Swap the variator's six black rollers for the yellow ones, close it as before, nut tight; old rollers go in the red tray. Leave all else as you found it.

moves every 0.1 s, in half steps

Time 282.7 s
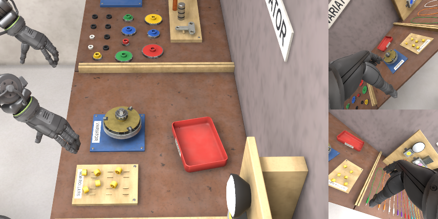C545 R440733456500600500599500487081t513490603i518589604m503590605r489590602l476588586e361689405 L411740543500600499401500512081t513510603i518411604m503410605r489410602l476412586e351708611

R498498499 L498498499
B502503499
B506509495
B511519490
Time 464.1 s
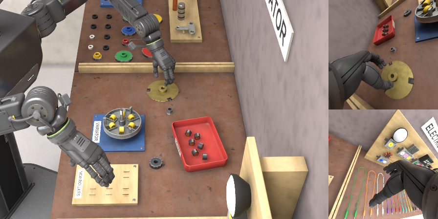C545 R464726429500600500592500461081t513490603i518589604m503590605r489590602l476588586e370702432 L506797591500600500433500574045t512492605i520433605m505434605r491467556l482468550e440739662

Li500502500m500501500l500499500
Lt500496500i500501500
Lt500498500
Lt500494500i500503500m500502500l500500499
Lt500499500i499500500m500499500l500501500
Lt500499500i500499500m500499500
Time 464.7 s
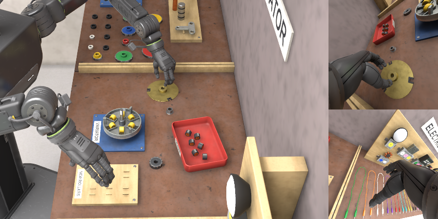C545 R464726429500600500592500461081t513490603i518589604m503590605r489590602l476588586e370702432 L506798591500600500433500574038t512487605i520436605m505436605r491467555l482467550e440739662

hold
hold
L498514499
L498530499
L498544499
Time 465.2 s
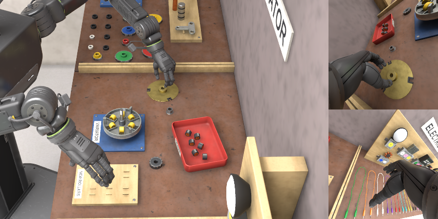C545 R464726429500600500592500461081t513490603i518589604m503590605r489590602l476588586e370702432 L506800591500600500433500574039t512487605i520435605m505435605r491467555l482468550e441739661

L500548500
L498540499
L498528499
hold
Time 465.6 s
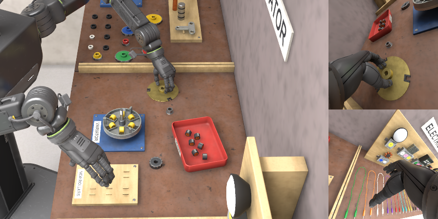C545 R464726429500600500592500461081t513490603i518589604m503590605r489590602l476588586e370702432 L506806591500600500433500574039t512487605i520435605m505435605r491467555l482468550e443739660

hold
L497500501
hold
hold
Lt500495500i500505500m500505500
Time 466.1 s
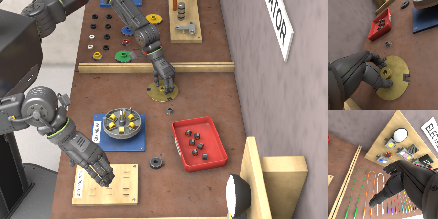C545 R464726429500600500592500461081t513490603i518589604m503590605r489590602l476588586e370702432 L506807591500600500433500574039t512487605i520435605m505435605r491467555l482468550e443739660

L498500499
Lt500495500i500505500m500505500
Lt500495500i500505500m500505500
L499500502t500495500i500505500m500505500
Lt500499500i500501500m500501500
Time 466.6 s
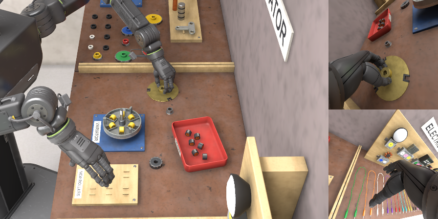C545 R464726429500600500592500461081t513490603i518589604m503590605r489590602l476588586e370702432 L506808591500600500433500574028t513482605i520442606m505441606r491467555l482468550e443739660

Lt501493498i499503499m500503498l500500499
Lt501486496i499506498m500506497r500500498l501500498
Lt501483495i499508498m500508497
Lr500500497l501499498
Li499508498m499509498l501500498
Lr500500498l501500498
Lr500500498l500500498
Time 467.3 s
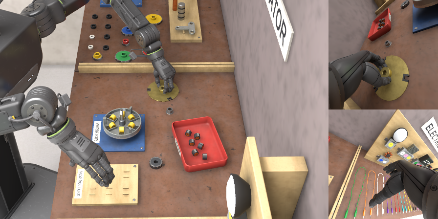C545 R464726429500600500592500461081t513490603i518589604m503590605r489590602l476588586e370702432 L506808591500600500433500574025t513480604i520442605m505441605r492467551l483467546e443739660

hold
Lr500500498l500500498
hold
L498488499
L496472498r500499499l500499499
L493444492
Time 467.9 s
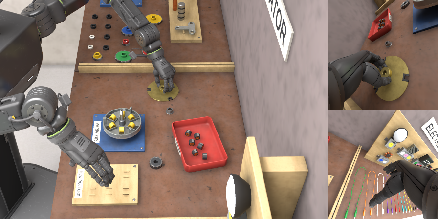C545 R464726429499600500592500461081t513490603i518589604m503590605r489590602l476588586e370702432 L506807591500600500433500574025t513480604i520442605m504441606r492467549l482467544e443739660

L485412481
L474392461500498500500
L458384439t500485496r500499499l500499499
L447392417
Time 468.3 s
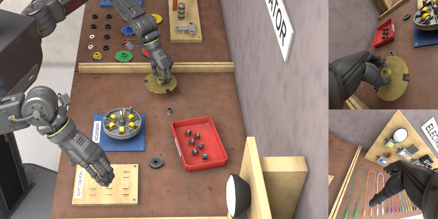C545 R464726429500600500592500461081t513490603i518589604m503590605r489590602l476588586e370702432 L503792586500600500432500573025t513480604i520443605m504441606r492466548l482466543e441738661

L437406402500498500500
L431424392500496500500
L427436388500496500500m501509496r500499499
L422450383500496500500
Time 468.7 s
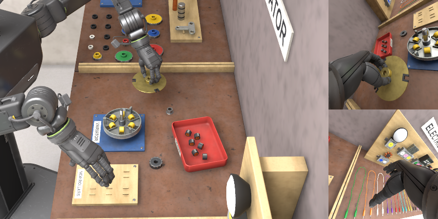C545 R464726429499600500592500461081t513490603i518589604m503590605r489590602l476588586e370702432 L494779571500600500431500572025t512480604i520443605m504441606r492465548l482465543e449732656

L422460380e576444418
L421472378500496500500e580442402
L422484378e579444388
L429500391497496501500e568458391
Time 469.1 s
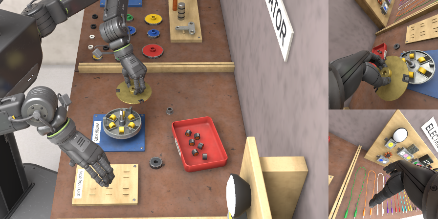C545 R464726429500600500592500461081t513490603i518589604m503590605r489590602l476588586e370702432 L480773549500600501429499571025t512480604i520443605m506441605r492464547l482465543e461723641

L442514414497498501500e552474403
L460522444
L477522472
L490516490
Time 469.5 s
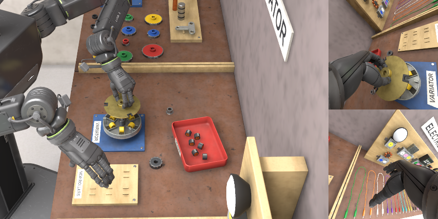C545 R464727429500600500592500461081t513490603i518589604m503590605r489590602l476588586e370702432 L472776537500600501429500570025t512480604i520443605m506441605r492464547l482465543e468720628

hold
hold
hold
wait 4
L497500501500498500500
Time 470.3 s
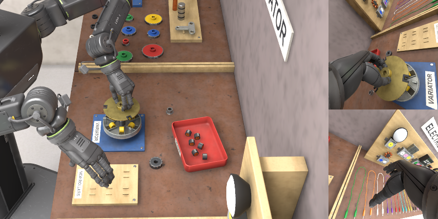C545 R464726429500600500592500461081t513490603i518589604m503590605r489590602l476588586e370702432 L472778537500600500429500570025t512480604i520443605m506441605r492464547l482465543e469721627

L497504501500496500500
L497508501
L497510501
L497510501
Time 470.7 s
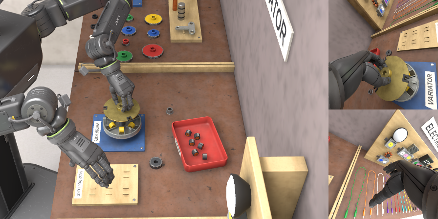C545 R464726429500600500592500461081t513490603i518589604m503590605r489590602l476588586e370702432 L472779537500600500428500569025t512480604i520443605m506441605r492464547l482465543e469722627

L497510501
L497512501
L499512502
L499512502
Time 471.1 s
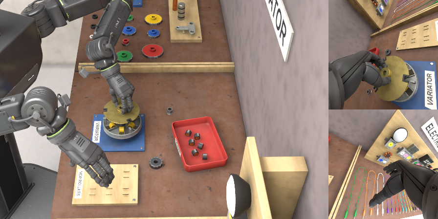C545 R464726429500600500592500461081t513490603i518589604m503590605r489590602l476588586e370702432 L472781537500600500428500569025t512480604i520443605m506441605r492464547l482465543e470723626

L499512502t502484496
L499512502
L499514502
L499512502
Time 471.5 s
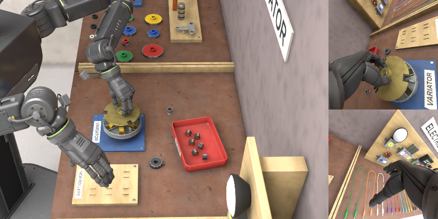C545 R464726429500600500592500461081t513490603i518589604m503590605r489590602l476588586e370702432 L472784537500600500428500569025t513480604i520443605m506442605r492464547l482465543e470724626

L497512501
L497512501
L497512501
L499512502
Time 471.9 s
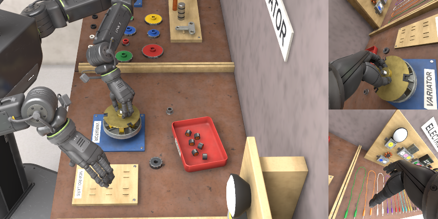C545 R464726429500600500592500461081t513490603i518589604m503590605r489590602l476588586e370702432 L472786537500600500428500569025t513480604i520443605m506442605r492464547l482465543e471726626

L499512502
L499512502
L497512501
L497512501
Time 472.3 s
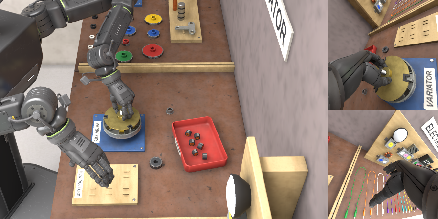C545 R464726429500600500592500461081t513490603i518589604m503590605r489590602l476588586e370702432 L472789537500600500428500569025t513480604i520443605m506442605r492464547l482465543e471727626

L497512501e503502495
L499510502e502500496
hold
hold
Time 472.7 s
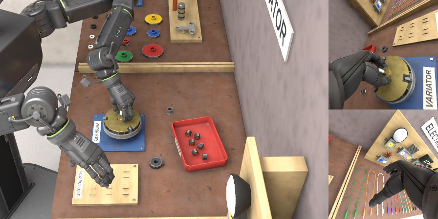C545 R464726429500600500592500461081t513490603i518589604m503590605r489590602l476588586e370702432 L472791537500600500428500569025t513480604i520443605m506442605r492464547l482465543e471728625

hold
Lt501488497i499505499m499506498
Lt500496499i500502499m500502499
Lt500501500i500499500m500499500
Lt500501500i500499500
Lt500501500i500498500m500498500
L497496501t500502500i500497500m500498500
L497482501t500505500i500494500m500495500r500500501l500500501
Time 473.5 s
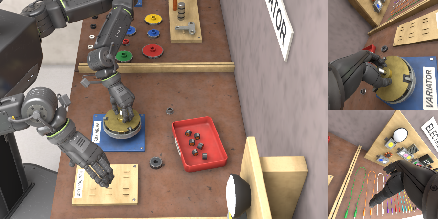C545 R464726429500600500592500461081t513490603i518589604m503590605r489590602l476588586e370702432 L472791537500600500428500569031t513483604i521440605m506439605r492464547l482465543e471728625

L497466501t500509500i500490500m500491500r500502503l501502502
L499444502r500501505l501502504
L503430499i499495500r500501503l500501503
L518428480r500500502
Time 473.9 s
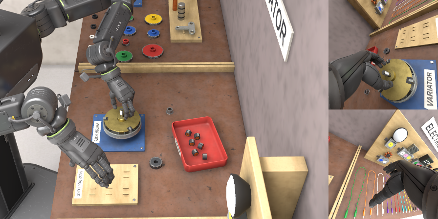C545 R464726429500600500592500461081t513490603i518589604m503590605r489590602l476588586e370702432 L472783537500600500427500569048t513491604i520431605m506430605r492466551l482467546e470724626

L537438456501502498500r500500502l500500501e506462464
L559460429501504498500l500500501e516472436
L574484410500506500500r500500502l500500501e523484419
L583504402498506499500l500500501
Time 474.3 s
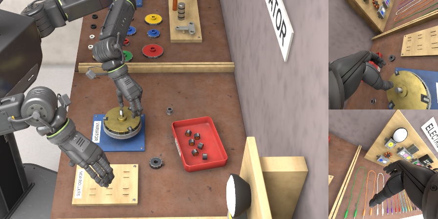C545 R464726429500600500592500461081t513490603i518589604m503590605r489590602l476588586e370702432 L480776527500600501429499570049t513492604i520430605m506430605r492466553l482467547e472719618

L585522398498506499500r500500502l501500503
L583542402498506499500
L577556408498506499500
L564574423e515546417
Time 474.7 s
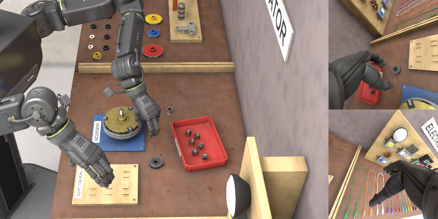C545 R464726429500600500592500461081t513490603i518589604m503590605r489590602l476588586e369702432 L492780513499600501431499572049t513492604i520430605m506430605r492466555l482467550e476723602

L548586444497504496500e511552433
L529584468e507546454
L514572487
L504552497498500499500
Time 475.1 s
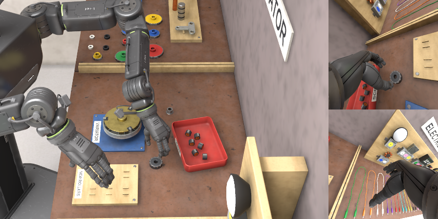C545 R464727429500600500592500461081t513490603i518589604m503590605r489590602l476588586e369702432 L500794503500600501433500574049t513492604i520430605m506430605r492466555l482467550e477730593

L501534503
L499518502
hold
hold
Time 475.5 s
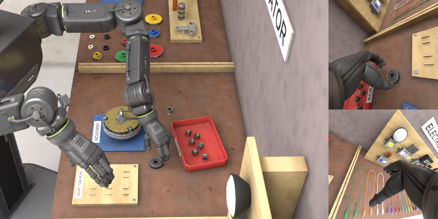C545 R464726429500600500592500461081t513490603i518589604m503590605r489590602l476588586e369702432 L501798503500600500432500574049t513492604i520430605m506430605r492466555l482467550e478732593

hold
hold
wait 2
L499514502
L499528502
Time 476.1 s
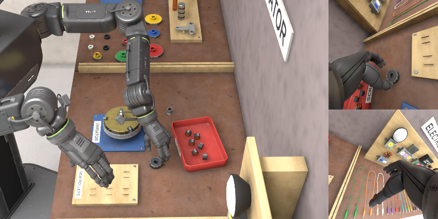C545 R464726429500600500592500461081t513490603i518589604m503590605r489590602l476588586e369702432 L501799503500600500432500574049t513492604i520430605m506430605r492466555l482467550e478733593

L498542504
L498546504500502500500
L498540504
L499528502
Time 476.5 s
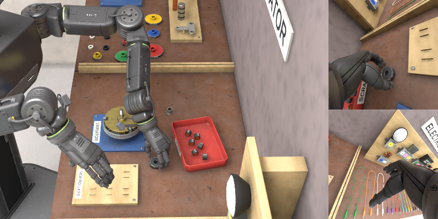C545 R464726429500600500592500461081t513490603i518589604m503590605r489590602l476588586e369702432 L501807503500600500433500574049t513492604i520430605m506430605r492466555l482467550e478737592

hold
L499506502
hold
hold
hold
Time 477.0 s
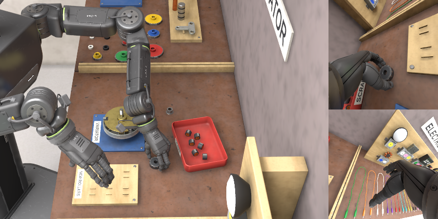C545 R464726429500600500592500461081t513490603i518589604m503590605r489590602l476588586e369702432 L501808503500600500433500574049t513492604i520430605m506430605r492466555l482467550e478738592

Lt500497500i500503500m500503500
L496500503t500495500i500505500m500505500
Lt500495500i500505500
Lt500495500i500505500m500505500
L499500502t500496500i500505500m500505500
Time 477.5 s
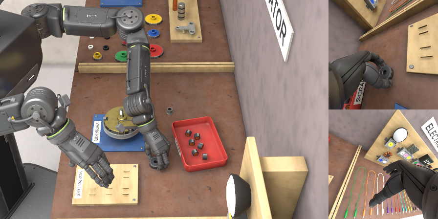C545 R464726429500600500592500461081t513490603i518589604m503590605r489590602l476588586e369702432 L500808503500600500433500574039t513487605i520436605m506436605r492466555l482467550e478738592

Lt500501500i500499500m500502500
Lt500495500i500501500l500500499
Lt501489499i500503500m500503499r500500498l500500498
hold
Lt500493499r500500498l500500498
Lt500492498i499504499r500500498l501500498
Lr500500498
Lt500490498i499506499m500506499r500500498l500500498
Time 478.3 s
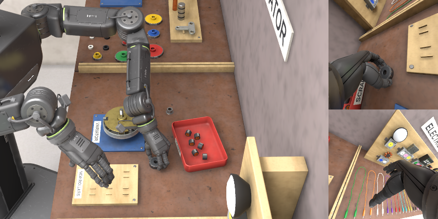C545 R464726429500600500592500461081t513490603i518589604m503590605r489590602l476588586e369702432 L501808503500600500433500574037t513485604i520436605m506436605r492466551l483467546e478739592

Lr499500498l500500498
hold
Lt501489499r500500498l500500498
L499490502
L499474502
L494448506r500499499l500499499e500470509
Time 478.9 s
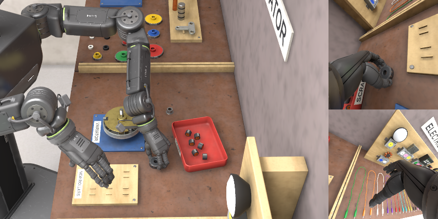C545 R464727429500600500592500461081t513490603i518589604m503590605r489590602l476588586e369702432 L501807503500600500433500574036t513486605i520436605m506437605r492466549l482467544e478738592

L488420514e498452520
L478400529i500506499e496440537
L462392545t501487497i500507499m499507498r499499499l500499499e493438555
L448396563t501486497e488438573
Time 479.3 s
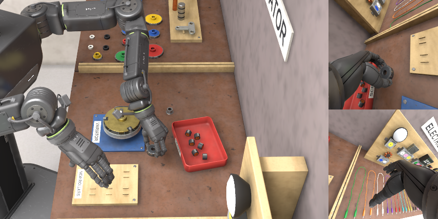C545 R464727429500600500592500461081t513490603i518589604m503590605r489590602l476588586e369702432 L498794506500600500433500574036t513485605i520437605m505437605r492465548l482466543e477729597

L435406578500500500500e483446582
L427420588i499507499m500507498r500499499e478454591
L421434596e474466595
L417450598e470478593
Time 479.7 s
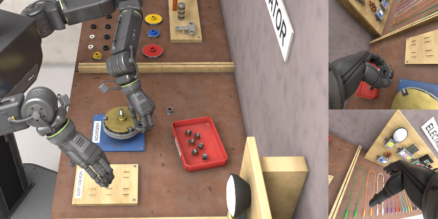C545 R464726429500600500592500461081t513490603i518589604m503590605r489590602l476588586e369702432 L487780519501600499433501574036t513485604i520437605m505437605r491464547l482465542e474721612

L417464598e467486594
L425482589e469496583
L441500571e475504564
L460512549
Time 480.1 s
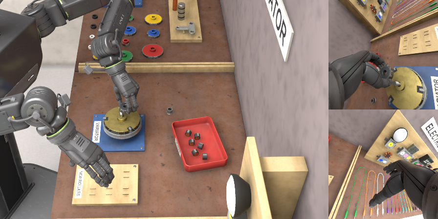C545 R464726429500600500592500461081t513490603i518589604m503590605r489590602l476588586e370702432 L476776533501600499433501574036t513485604i520437605m505437605r491464547l482465542e469720626

L477516526
L489512512
hold
hold
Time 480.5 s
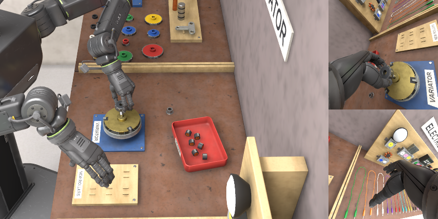C545 R464726429500600500592500461081t513490603i518589604m503590605r489590602l476588586e370702432 L472778537500600500433500574036t513485604i520437605m505437605r491464547l482465542e468721629

L497500501
hold
hold
Lt499486498m501507498
hold
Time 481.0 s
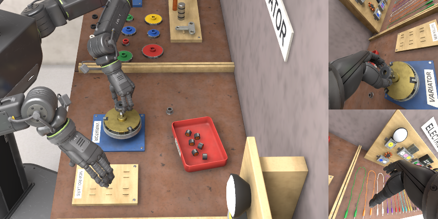C545 R464726429500600500592500461081t513490603i518589604m503590605r489590602l476588586e370702432 L472778537500600500433500574036t512485604i520437605m505437605r491464547l482465542e468722629

hold
L499500502
L499504502
L499508502t502486497
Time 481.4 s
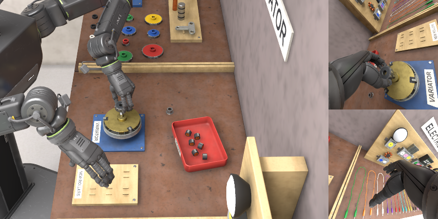C545 R464726429500600500592500461081t513490603i518589604m503590605r489590602l476588586e370702432 L472779537500600500433500574036t512485605i520437605m506437605r491464547l482465542e469722629

L499510502
L497512501
L497514501
L497514501
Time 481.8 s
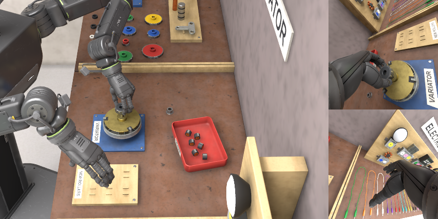C545 R464726429500600500592500461081t513490603i518589604m503590605r489590602l476588586e370702432 L472781537500600500433500574036t513485604i520437605m506437605r491464547l482465542e469723628

L499514502
L499512502
L499512502
L497512501
